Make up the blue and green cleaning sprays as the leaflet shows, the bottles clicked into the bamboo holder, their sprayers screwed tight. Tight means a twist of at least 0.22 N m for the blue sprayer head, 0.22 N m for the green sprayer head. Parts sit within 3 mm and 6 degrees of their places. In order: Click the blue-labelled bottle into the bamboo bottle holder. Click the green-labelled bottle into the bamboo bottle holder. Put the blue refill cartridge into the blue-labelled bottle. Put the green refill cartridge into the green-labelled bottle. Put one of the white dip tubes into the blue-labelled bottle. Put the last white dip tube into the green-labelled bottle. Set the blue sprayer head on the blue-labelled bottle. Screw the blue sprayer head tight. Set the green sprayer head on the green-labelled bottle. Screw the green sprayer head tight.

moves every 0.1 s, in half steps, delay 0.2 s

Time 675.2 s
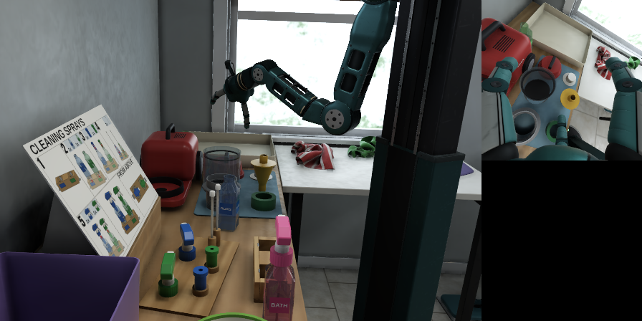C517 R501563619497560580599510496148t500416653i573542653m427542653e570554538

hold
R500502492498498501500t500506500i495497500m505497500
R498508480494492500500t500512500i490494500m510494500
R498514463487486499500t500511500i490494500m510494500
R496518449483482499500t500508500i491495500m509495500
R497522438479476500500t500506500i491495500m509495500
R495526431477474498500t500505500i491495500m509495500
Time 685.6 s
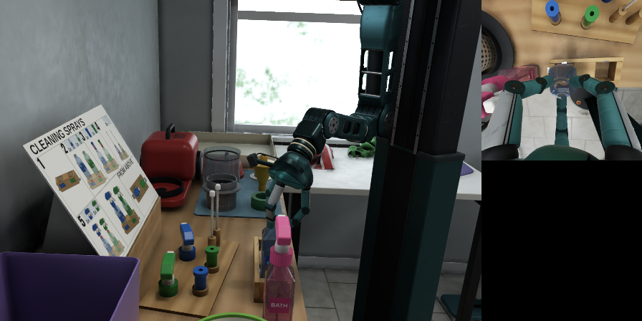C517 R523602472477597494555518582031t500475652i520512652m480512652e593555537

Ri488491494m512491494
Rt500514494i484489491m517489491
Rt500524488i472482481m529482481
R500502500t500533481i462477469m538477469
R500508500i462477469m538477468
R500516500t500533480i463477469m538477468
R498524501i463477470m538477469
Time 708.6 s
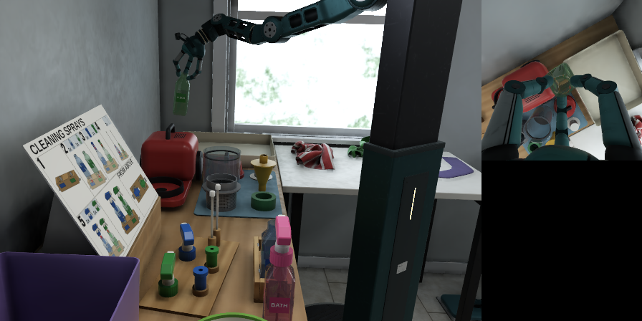C517 R448546691465591524583519552031t500475652i522512652m481511651e534500645

R519502465499494498500t501511496i489487494m502498499
R531504441499490498500t501511496i489487494m502498499
R544504419499486498500t501512495i489487493m502498499
R553506406499484498500t501512495i489487493m502498499
R555506401499484496500i489487494m502498499
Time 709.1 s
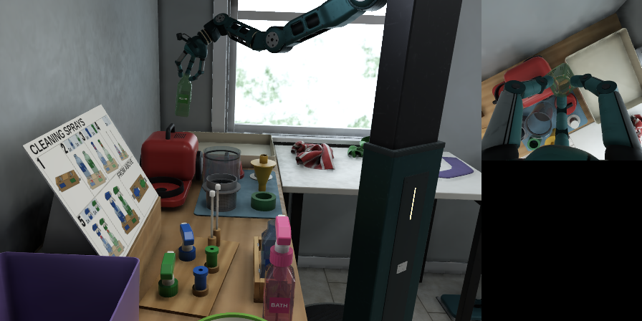C517 R451546684464591522581518555031t500475652i522512652m481511651e537511641

R553506400497484497500i489487494m502498499
R551506400497484497500i489487494m502498499
R552506402497482497500t501511496i489487494m502498499
R553506402499482496500t501511496i489487494m502498499
R553508400499482496500t501511495i489487493m502498499
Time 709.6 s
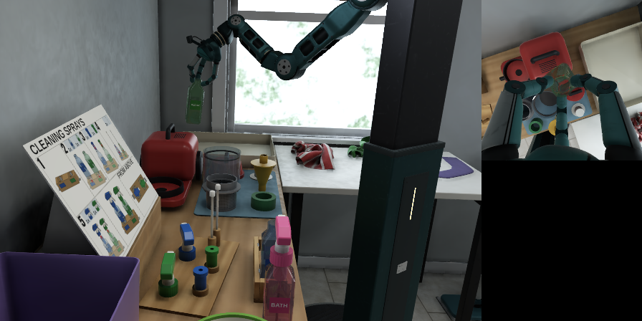C517 R465548658463591517573517566031t500476652i522512652m481511651e546531628

R553508400497482497500t501512495i489487493m502498499
R553508400497482497500t501512495i489487493m502498499
R550510399499482496500t501511496i489487494m502498499
R548512399499480496500t501511496i489487494m502498499
R547514400497480497500t501511496i489487494m502498499
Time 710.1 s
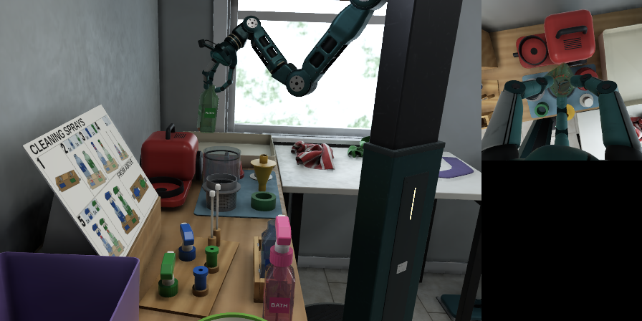C517 R479550632463592510562516577031t500476652i522512652m481511651e556542616

R547516400497478497500t501511495i489487493m502498499
R544518398499478496500t501512495i489487493m502498499
R542520399499476496500t501511495i489487493m502498499
R542522399499476496500t501511495i489487494m502498499
R540524399499474498500t501511495i489487494m502498499
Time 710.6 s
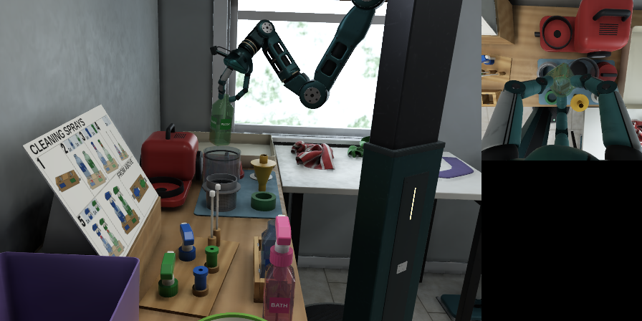C517 R492554605464593503547515587031t500476652i522512652m481511651e565549604

R538526400499474498500t501511496i489487494m502498499
R536528400499474496500t501511496i489487494m502498499
R534530401499472496500t501511495i489487493m502498499
R533534402499470498500t501512495i489487493m502498499
R532536400498470499500t501512495i489487493m502498499
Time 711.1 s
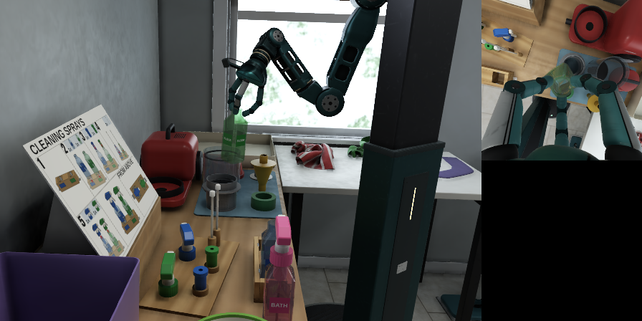C517 R502561578466594495526514596031t500475652i522512652m481511651e575553595

R532536400499470496500t501511496i489487494m502498499
R530536400499470498500t501511496i489487494m502498499
R528536401499470498500t501511495i489487493m502498499
R530536400499470496500t501512495i489487493m502498499
R530536398498470499500t501511495i489487493m502498499
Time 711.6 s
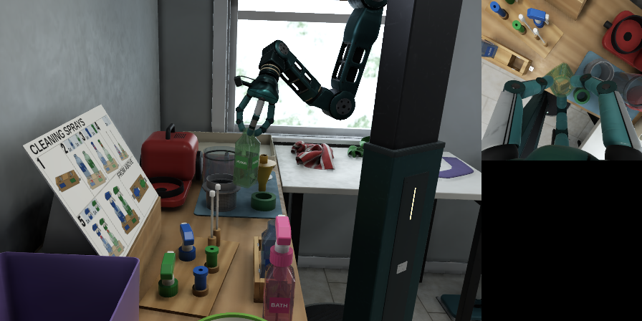C517 R511570551471595488500513599031t500475652i521512652m481511651e580554590

R530536398498470499500t501511496i489487494
R528536401499470498500t501511496i489487494
R528534401499470496500t501511496i489487494
R525532406499472496500t501512495i489487493m502498499
R522530415498474499500t501512495i489487493m502498499
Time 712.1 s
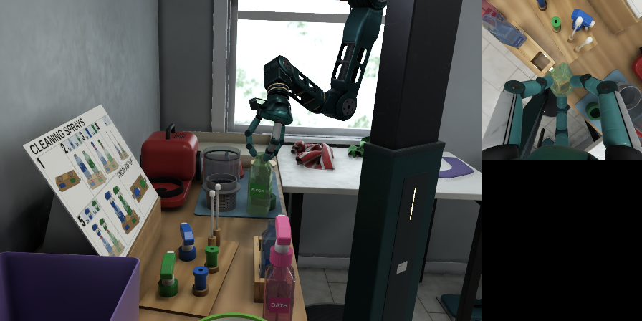C517 R519580524477596481473513595031t500475652i521512652m481511651e579554583

R516528437498480499500t501511495i489487493m502498499
R511524464498488499500t501511496i489487494
R506516484t501511496i489487494
Rt501511496i489487494m501498500
Rt501512495i489487493m501498499
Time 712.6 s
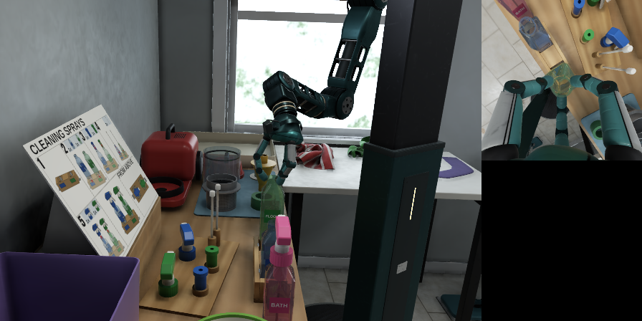C517 R525588505484596477455513588031t500475652i521512652m481511651e575551576

Rt501512495i489487494m502498499
Rt501512495i489487494m502498499
Rt501511495i489487493m502498499
Rt501511495i489487493m501498499
Rt501511496i489487494m501498500
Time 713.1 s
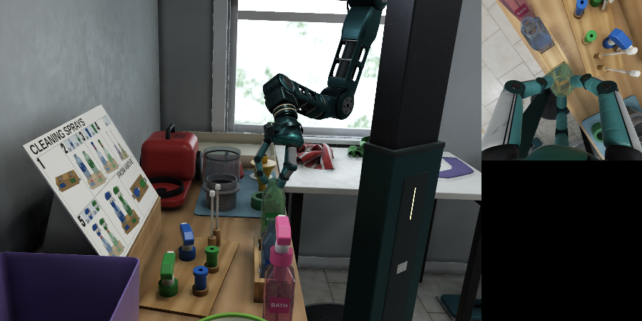C517 R525589504484596476454514588031t500476652i521512652m481511651e575551576

Rt501511496i489487494m501498500
R498504501502502499500t501511496i489487494m502498500
R496510501502506499500i489487494m502497499
R498514499502506499500i489487494m502498499
R500516500i489487494m502498499
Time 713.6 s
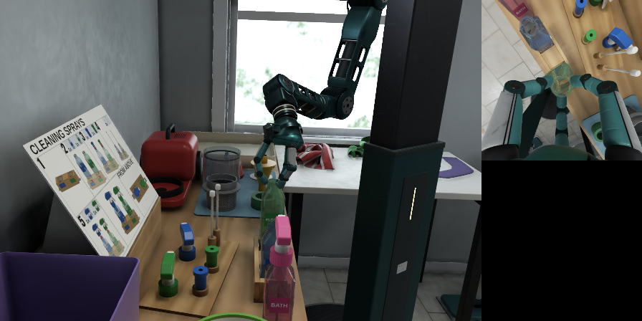C517 R525590504484596477455513588031t500475652i521512652m481511652e575551575

R500516500i489487494m501498499
R500518500t501512495i489487493m501498499
R500528500t501512495i489487493m501498499
R501538502t501511495i489487493m501498499
R501540502t501511495i489487493m502498499
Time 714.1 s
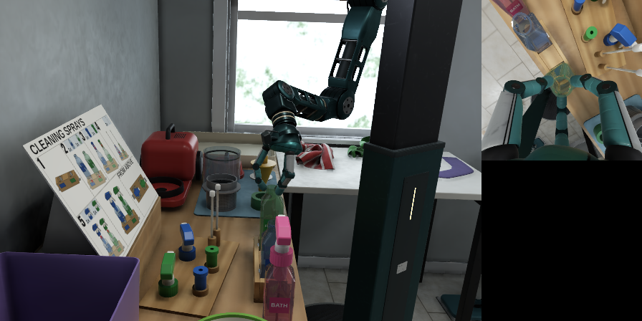C517 R524595504483596478457513589031t500476652i522512652m481511651e575551576

R501536502t501511496i489487494m502498500
R500524500t501511496i489487494m501498499
Rt501511496i489487494m502498499
Rt501511496i489487494m501498499
Rt501511495i489487493m501498499
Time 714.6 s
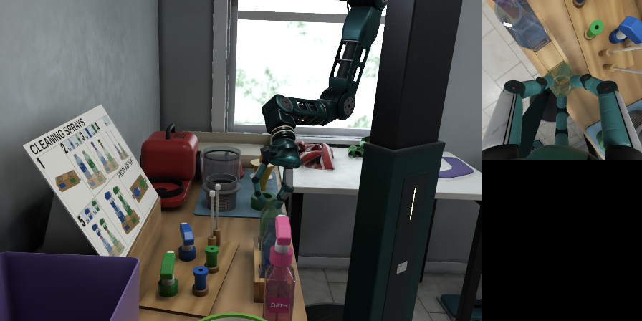C517 R524603504484596478457513589031t500476652i522512652m481511651e576552576

Rt501515493i485485491m504496498
Rt501524488i474479482m517489491
Rt501534479i463473468m530482479
R500508500t501534479i462473467m529482479
R500520500t501534479i462472467m528482480
R500530500t501533480i462472467m528483481
R500538500t500532481i461478470m533481473
R496540501
R496538501
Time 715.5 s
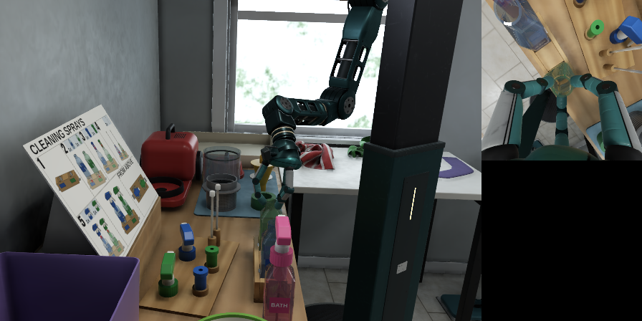C517 R525604504483596478457513589028t500477651i521512651m483510650e576551576

R496526501
R496514501
R496502501
R498490501
R498488501
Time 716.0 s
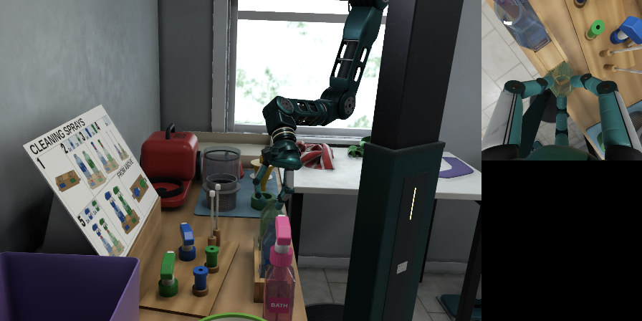C517 R525604504483596478457513589028t500477651i521512651m483510649e576552576

Rm531482476
hold
hold
R498496501
R496502501t500525487i469482480m525486483
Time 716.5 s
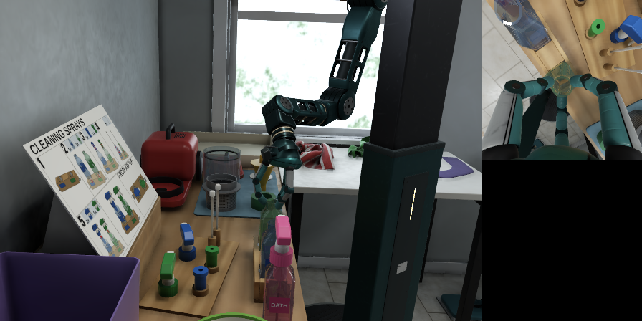C517 R525604504484596479457513589028t500477651i521512651m484509649e576552576

Rt500509496i488493495m509495495
Rt500499500i500500501m500500501
Rt500499500i501500500m499501500
R498502501t500499500i501501500m499500500
Rt500499499i502501499m499501499
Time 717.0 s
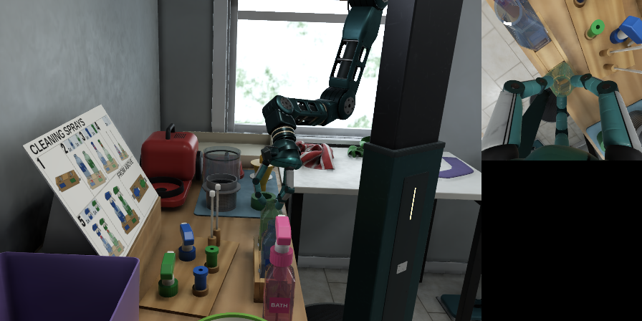C517 R525604504484596478457513589030t500475652i522513652m483510650e576552576

Rt500498500i502501500m498501500
Rt500498500i502501500
Rt500499500
hold
hold
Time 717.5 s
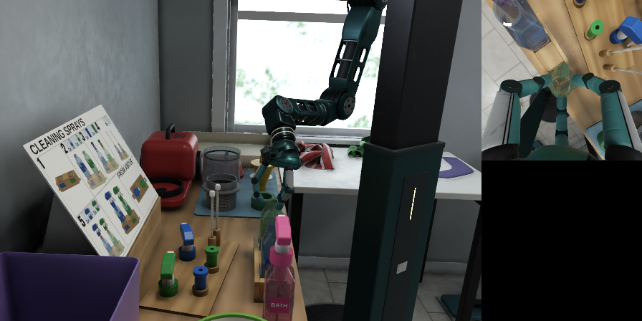C517 R524604504483596478457513589037t500472652i525514652m480512650e576552576

R501482502
R500462500
R500446500497500503500
R502442499495500505500m497502501
R502450501495500505500t500499501i501500500m495503502
R502466501495500505500t500498501m495503502
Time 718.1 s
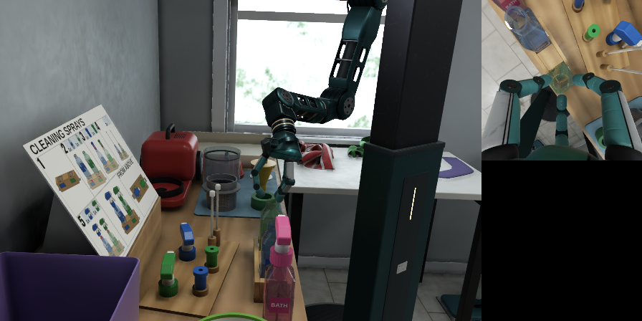C517 R524597504483596477457514589037t500472651i525515652m480512650e576552576

R501482502
Rm498501501
Ri501500501
hold
B500500499
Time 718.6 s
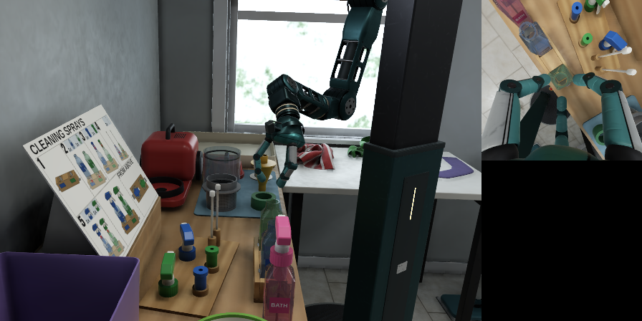C517 R524589504479594474457515589043t500470652i526515652m474515652e577552577

B500500492
B500500478
B500500461
B500500447
R499500502 B500500437
B500500430
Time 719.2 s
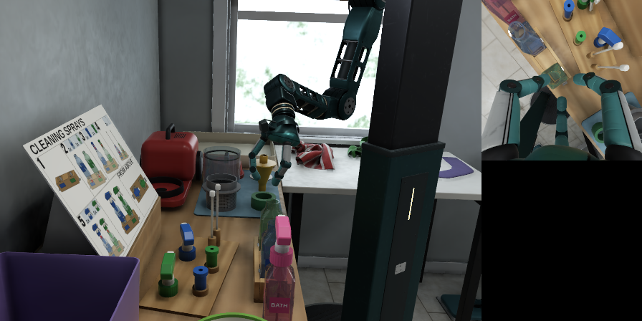C517 R520589509478594476462515591044t500470652i527515653m474515652e577552579

B500500428
B500500429
B500500434
B500500443
B500500455
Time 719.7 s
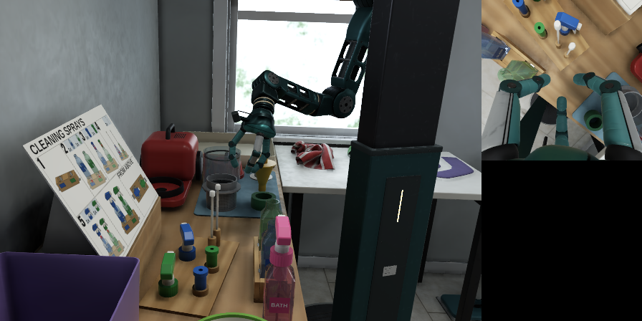C517 R506589533472594482486515598044t500470652i527515653m474515652e579552586

B500500470
R499500498 B500500485
B496500496
R501500498 B486500499
B474500498
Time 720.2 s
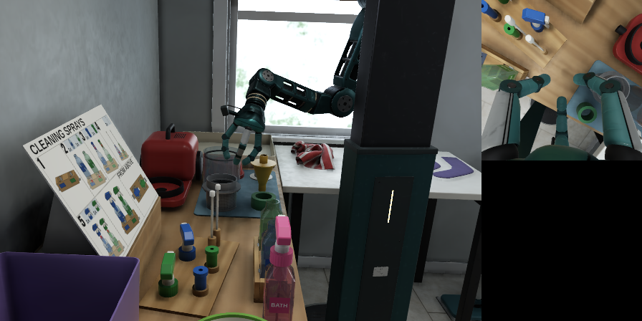C517 R501589548470594486500515599044t500470652i527515653m474515652e580552590

B462500496
R501500489 B452500494
B444500492
B439501491
B435501491
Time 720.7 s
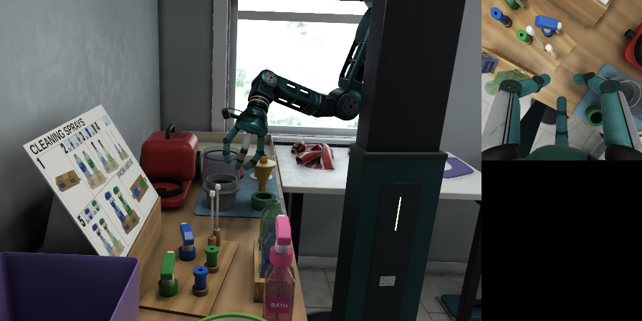C517 R502589535470594486501515599044t500470652i527515653m474515652e582552575

B433501492
B433500492
B436500492
B442500492
B449501492
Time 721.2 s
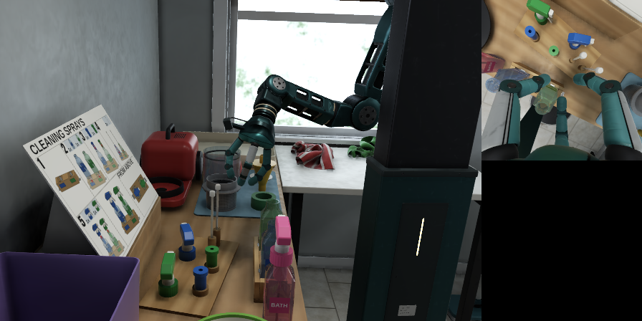C517 R504589503469594487505515599044t500470652i527515653m474515652e586552542

B458500494
B468500497
B480500498
B491500498
hold
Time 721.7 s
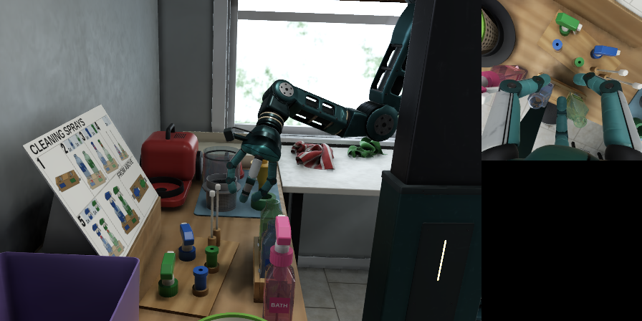C517 R505589480469594488507514599044t500470652i527515653m474515652e587552517

hold
hold
hold
hold
R501478498t500498500i501501499m498501500
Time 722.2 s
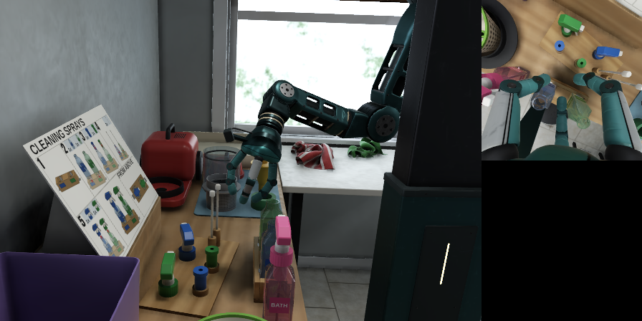C517 R505589479469594488507515599044t500470652i527515653m474515652e587552515

R498460499500502500500
R481474493497510497500i501501500
R464506483496520493500
R449536475495530489500
R442552471495534489500
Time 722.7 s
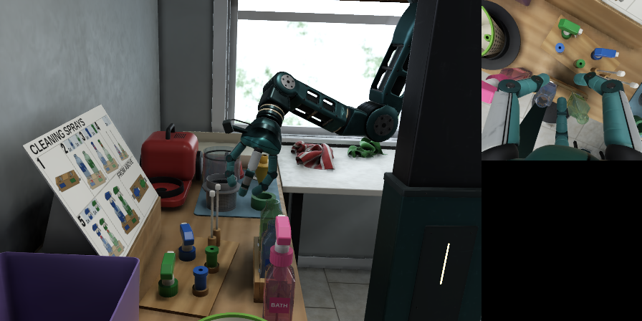C517 R504584478469594488510515598047t500468652i528516652m472516652e585551514

R439560469495534489500
R442562471495534489500
R449556475493532491500
R455548479494528493500
R467536484496520495500
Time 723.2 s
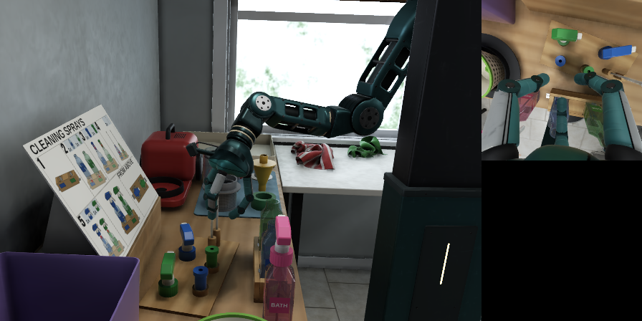C517 R489597470477597492540517590048t500468652i528516653m472516652e573546509

R478522488497514497500
R488512493
hold
hold
hold
